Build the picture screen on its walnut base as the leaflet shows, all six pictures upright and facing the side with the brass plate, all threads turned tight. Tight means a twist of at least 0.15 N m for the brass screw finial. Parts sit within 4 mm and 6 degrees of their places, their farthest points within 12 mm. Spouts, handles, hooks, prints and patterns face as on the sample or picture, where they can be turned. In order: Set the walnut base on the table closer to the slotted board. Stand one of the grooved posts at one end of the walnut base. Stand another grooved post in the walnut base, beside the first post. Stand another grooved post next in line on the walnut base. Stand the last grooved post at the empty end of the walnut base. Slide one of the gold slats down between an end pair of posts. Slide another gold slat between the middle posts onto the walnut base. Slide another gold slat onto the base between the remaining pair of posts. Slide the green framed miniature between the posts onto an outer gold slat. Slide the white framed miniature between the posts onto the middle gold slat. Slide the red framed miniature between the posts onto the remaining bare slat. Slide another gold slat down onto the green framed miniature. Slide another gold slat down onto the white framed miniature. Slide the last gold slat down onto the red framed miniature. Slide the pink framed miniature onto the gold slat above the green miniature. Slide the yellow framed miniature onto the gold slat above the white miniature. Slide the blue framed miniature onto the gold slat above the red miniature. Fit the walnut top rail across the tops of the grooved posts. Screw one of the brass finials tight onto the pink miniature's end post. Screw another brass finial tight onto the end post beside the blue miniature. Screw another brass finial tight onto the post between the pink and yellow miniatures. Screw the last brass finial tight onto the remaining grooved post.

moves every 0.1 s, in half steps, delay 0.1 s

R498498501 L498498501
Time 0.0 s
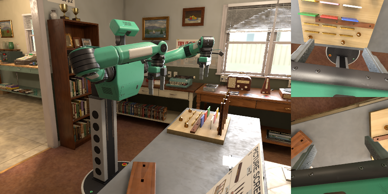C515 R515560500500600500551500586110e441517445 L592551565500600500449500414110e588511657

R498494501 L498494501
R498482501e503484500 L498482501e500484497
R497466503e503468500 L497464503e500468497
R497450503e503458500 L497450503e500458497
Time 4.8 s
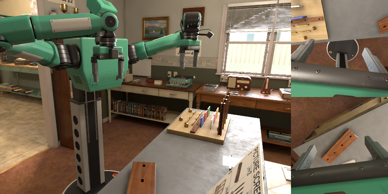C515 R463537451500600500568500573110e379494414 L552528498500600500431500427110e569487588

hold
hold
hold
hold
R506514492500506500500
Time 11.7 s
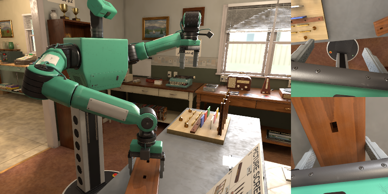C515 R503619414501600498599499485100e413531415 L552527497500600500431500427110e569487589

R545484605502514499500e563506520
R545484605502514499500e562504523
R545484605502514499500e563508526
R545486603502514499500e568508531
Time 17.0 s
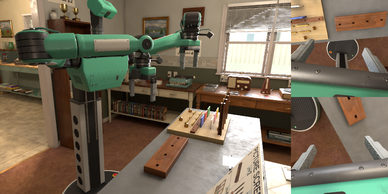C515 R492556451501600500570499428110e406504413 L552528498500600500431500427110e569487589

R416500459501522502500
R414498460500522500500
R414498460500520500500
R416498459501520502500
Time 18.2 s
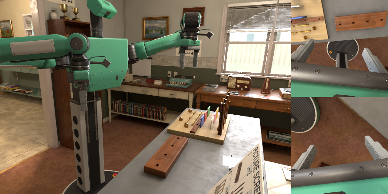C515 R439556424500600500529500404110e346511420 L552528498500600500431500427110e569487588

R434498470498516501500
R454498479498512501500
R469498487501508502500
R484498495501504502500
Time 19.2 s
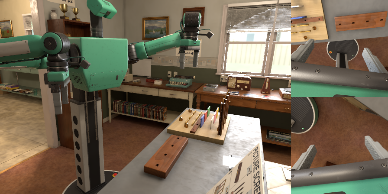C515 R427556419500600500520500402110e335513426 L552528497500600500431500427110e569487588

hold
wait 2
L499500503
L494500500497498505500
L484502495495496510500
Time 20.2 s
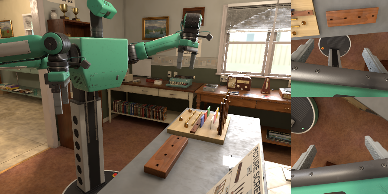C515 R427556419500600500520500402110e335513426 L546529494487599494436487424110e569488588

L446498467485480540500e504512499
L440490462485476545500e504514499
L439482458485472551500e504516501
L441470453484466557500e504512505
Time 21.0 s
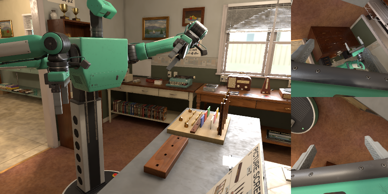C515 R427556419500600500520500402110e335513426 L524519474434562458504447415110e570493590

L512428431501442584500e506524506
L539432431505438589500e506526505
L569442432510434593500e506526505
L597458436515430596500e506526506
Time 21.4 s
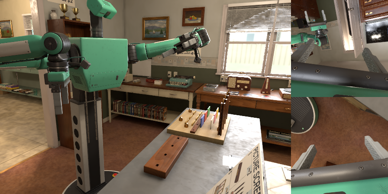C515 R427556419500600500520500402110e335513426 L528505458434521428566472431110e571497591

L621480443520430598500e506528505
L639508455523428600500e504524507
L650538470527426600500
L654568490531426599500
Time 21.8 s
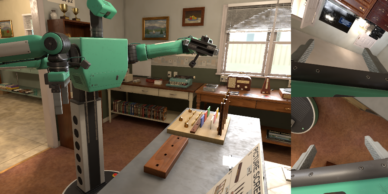C515 R427556419500600500520500402110e335513426 L559505446479501402586548481110e573502593

L648598510535426598500e504528507
L635620529537428593500
L620632548538428587500
L609624567538428576500e502516506
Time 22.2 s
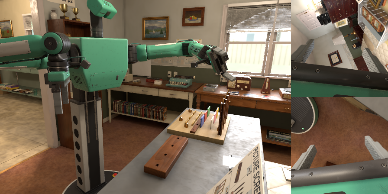C515 R428556419500600500520500402110e335513426 L587529450522528406532589534110e573507595

L602604584537432566500e502514506
L592580595536436554500e502512506
L582562600535442546500e501508504
L565548599535448539500e501508502
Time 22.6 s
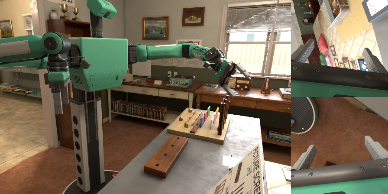C515 R428556419500600500520500402110e335513426 L607547468541563434473577557110e574509598

L546540601533454538500e501506502
L530534602533458538500e501504502
L516526598530462537500e501504502
L503520591528468535500e501508504
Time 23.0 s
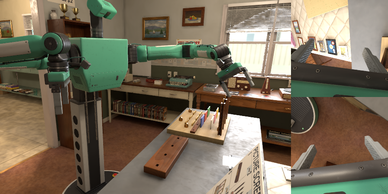C515 R428556419500600500520500402110e335514426 L614555489536586464437550559110e574510600

L495516583527474533500e501508497
L490510574525476532500e501506496
L485504567522480529500e500504500
L483500560519484528500e500506500
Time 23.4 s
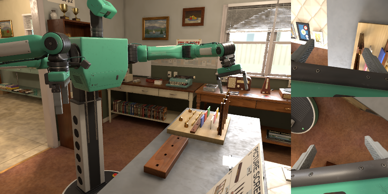C515 R428556419500600500520500402110e335513426 L613558505518597486418523552110e574511602

L483496552516488524500
L484496543515490521500
L486494536511492515500
L487494525508494512500
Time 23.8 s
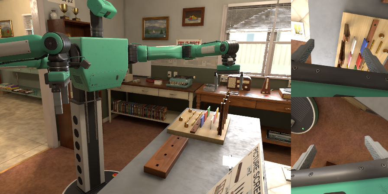C515 R428556419500600500520500402110e335513426 L610557513505600496412506548110e574512602

L491496518507496508500
L495496510
hold
hold
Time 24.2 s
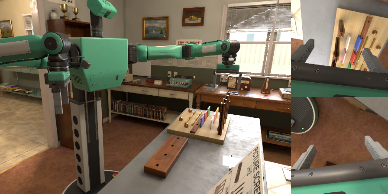C515 R428556419500600500520500402110e335513426 L608557516500600500411500546110e574512603

hold
hold
hold
L497498503
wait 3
L499514504500500500460
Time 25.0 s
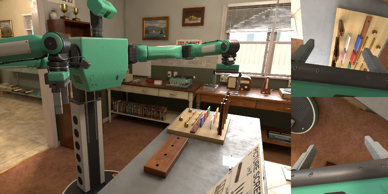C515 R428556419500600500520500402110e335513426 L608557516500600500411500546110e574511603

L499530504500500500460
L499540504500500500460
L499538503500500500460
L499534503
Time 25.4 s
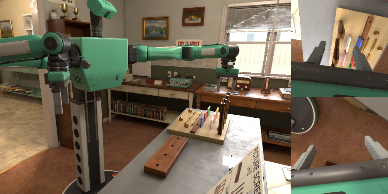C515 R428556419500600500520500402110e335513426 L608563516500600500411500546052e574514603

L499524503
L499512503
hold
hold
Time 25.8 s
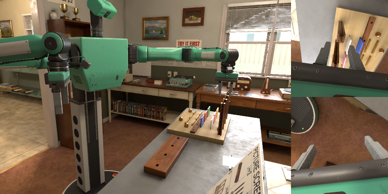C515 R428556419500600500520500402110e335513426 L608568517500600500411500546040e574517604

hold
L496514501498500501500
L494532500
L494550500498500501500
L494558500
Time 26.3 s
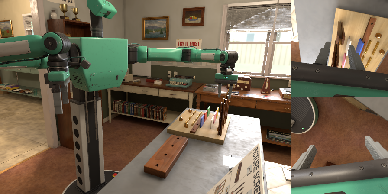C515 R427556419500600500520500402110e335513426 L608571516500600500411500546040e574518604

L494564502498500501500
L496560501
L498550501
L498540501e500512487
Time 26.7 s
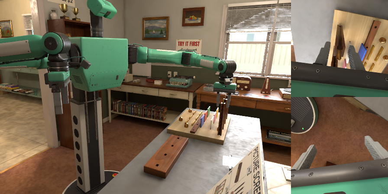C515 R428556419500600500520500402110e335513426 L607584516499600499411500546040e574524604

L499530503
L499518503
L499508503
hold
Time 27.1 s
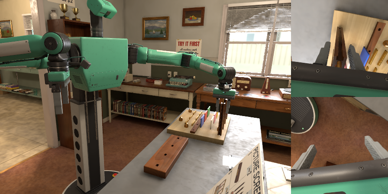C515 R428556419500600500520500402110e335513426 L607592516499600499411500546040e574526603

hold
L498498501500500500460
hold
L499498503
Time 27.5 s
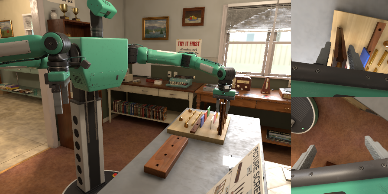C515 R428556419500600500520500402110e335513426 L607592516499600499411500546028e574526603

hold
hold
hold
L499478503
L498458501
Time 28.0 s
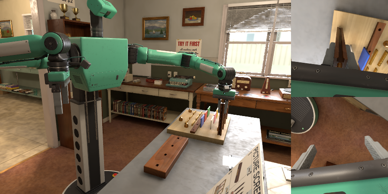C515 R428556419500600500520500402110e335513426 L607590516499600499411500546021e574526604

L495446497
L485452492
L465468475
L446484454
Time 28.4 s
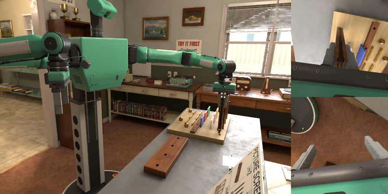C515 R428556419500600500520500402110e335513426 L604581513499600499411500546021e574523603

L429494440e500496452
L418496431e498494446
L413496431
L413494429
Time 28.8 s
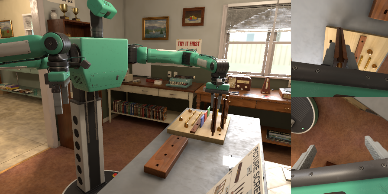C515 R428556419500600500520500402110e335513426 L590581501499600499411500546021e574522595

L413494431
L413496429e487500426
Re502496499 L413496431e484498428
L413494431e481502424
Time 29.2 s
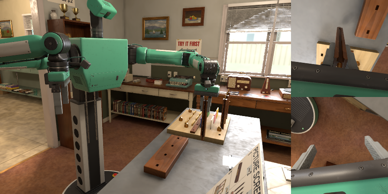C515 R427556419500600500520500402110e335514426 L569580484499600499411500546021e571522578

L413494431499500503500e476506424
L413496431e472502419
L413496431
L413496431
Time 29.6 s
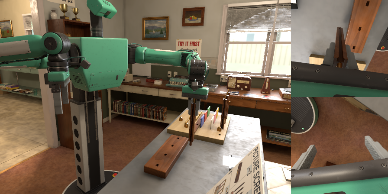C515 R427557419500600500520500402110e335513426 L553580471499600499411499546021e567522566

L415492430
L416496432
L414496433e446498414
L414496433e443492419
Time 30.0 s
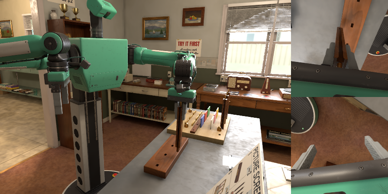C515 R427556419500600500520500402110e335514426 L535579455499600499411499546021e559523549

L417494436
L425496440
L438492448
L448496462
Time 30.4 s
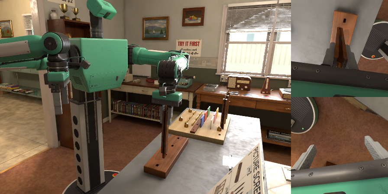C515 R427556418500600500520500402110e335514426 L517578440499600500411499546021e544523531

L464496473
L476496484
L488498495
L496498501
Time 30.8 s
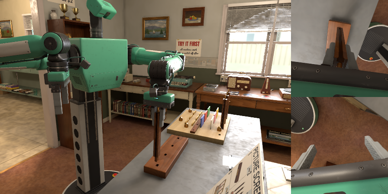C515 R427556419500600500520500402110e335514426 L511578436499600499411499546021e539523526

hold
hold
hold
L504512511
L508524518
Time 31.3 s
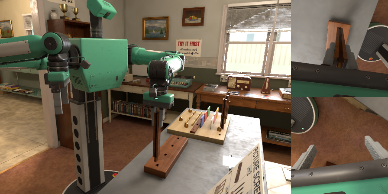C515 R427556419500600500520500402110e335514426 L511578436499600499411499546021e539523526

L510526518
L505520511e500508500
L500516506e497504499
L499516503
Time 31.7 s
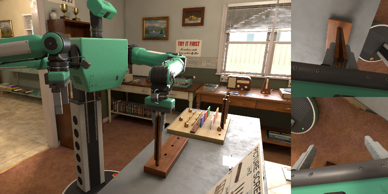C515 R428556419500600500520500402110e335513426 L513584438499600499411499546021e541526528

L499520503
L499524503
L499534504500498500500
L501538502
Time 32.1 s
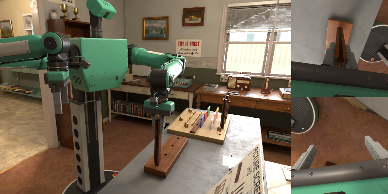C515 R427556419500600500520500402110e335513426 L512587438499600499411500546021e541527528

L501540502503500501500
L499536503
L499526504
hold
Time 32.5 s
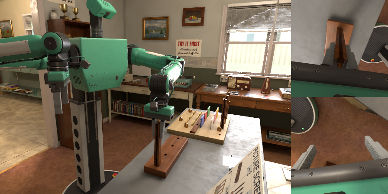C515 R427556419500600500520500402110e335513426 L512591438499600499411500545021e540529527

hold
hold
L501528504
L499534504
L499540504
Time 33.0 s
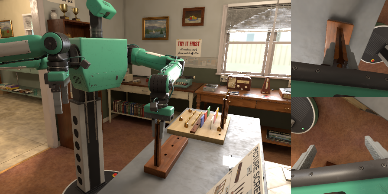C515 R427556419500600500520500402110e336513426 L512591438499600499411500545021e540530527

L499544504
hold
hold
L501530504
L501516504
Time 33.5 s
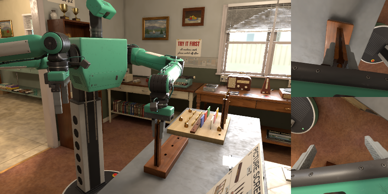C515 R427556419500600500520500402110e336513426 L512591438499600499411500545021e539530527

L501506504
L499498504501500502520
L500496506500500500500
hold
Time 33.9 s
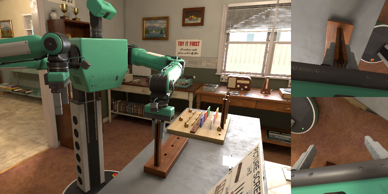C515 R428557418500600500520500402110e336514426 L513591438499600500411499545024e540530527

hold
L499494503
L501478502e496484495
L501456502e499472496
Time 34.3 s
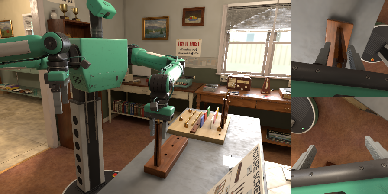C515 R427556419500600500520500402110e335514426 L512591438499600500411499545041e540530528

L501428504e501464496
L501412504e502458499
L504414507e501456497
L508426512
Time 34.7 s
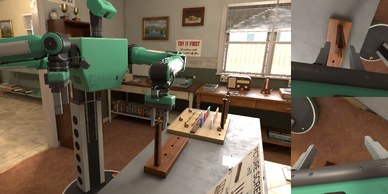C515 R427556419500600500520500402110e335513426 L513578438499600500411499545041e541522528

L520450523
L534472535
L552488551
L566496565
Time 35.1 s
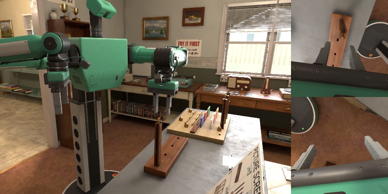C515 R427556419500600500520500402110e335513426 L518566443499600500411499545041e548517534

L576500575e558502572
L579500580e558500578
L583498583e553500582
L583500583500500500500e547502584
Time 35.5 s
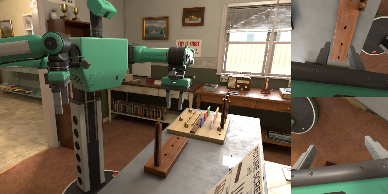C515 R428556419500600500520500402110e335513426 L534566458499600500411499545041e561517551

L584500583e543502583
L584500581e536504581
L582500581e531504580
L582500581e527502580
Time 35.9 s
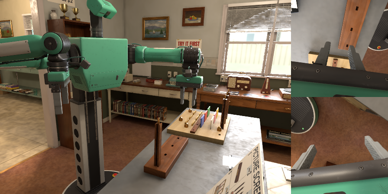C515 R427556419500600500520500402110e335513426 L550567473499600499411499545041e567517566

L583500583
L583500583
L583500583
L582498581e510500572
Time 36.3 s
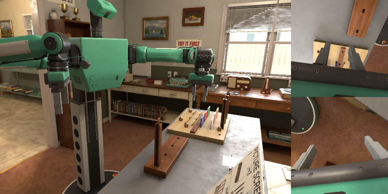C515 R427556419500600500520500402110e335513426 L567567490499600499411499545041e572518584

L582498581499500498500e507496569
L582498581e504498566
L583500583e501500565
L584500583e499500557
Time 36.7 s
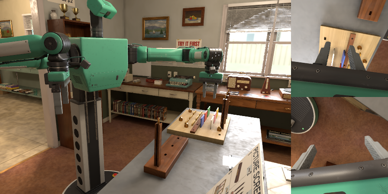C515 R427556419500600500520500402110e335513426 L585567506499600499411500546041e574517600

L582500581e498500549
L579500580
L576500577
L570500570
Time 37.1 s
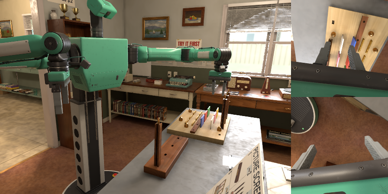C515 R428556419500600500520500402110e335513426 L603567523499600499411500546041e573518613

L558500557
L543500545
L532502534
L520502523
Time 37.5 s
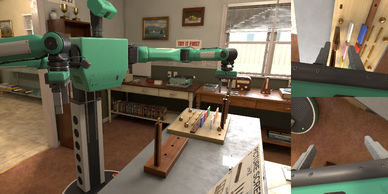C515 R428556419500600500520500402110e335513426 L616567535499600498411500545041e573518619

L508502512
hold
L499498503
hold
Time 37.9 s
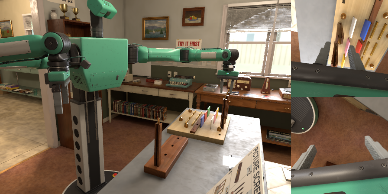C515 R428556419500600500520500402110e335513426 L619568538499600499411500545041e572519620

L498500501
L498514501e502498493
L497532499502502499500
L497548499
L496560501
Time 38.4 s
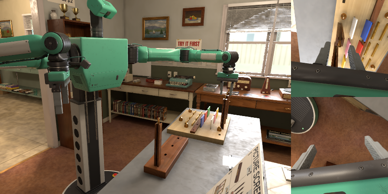C515 R428556419500600500520500402110e335513426 L619574538499600500411500546041e572520620

L498562501
L498558501
L498550501
L496540501
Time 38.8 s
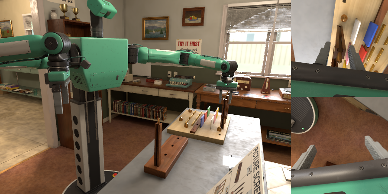C515 R428556419500600500520500402110e335513426 L619586538499600500411500546041e572524619

L496528501
L499518503
L499508503
hold
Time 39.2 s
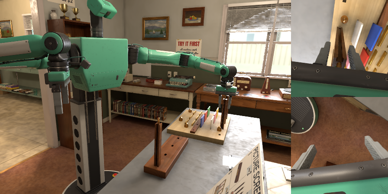C515 R428556419500600500520500402110e335513426 L618592538499600499411500546041e572527619

L498498501
L499498503500500500460
hold
hold
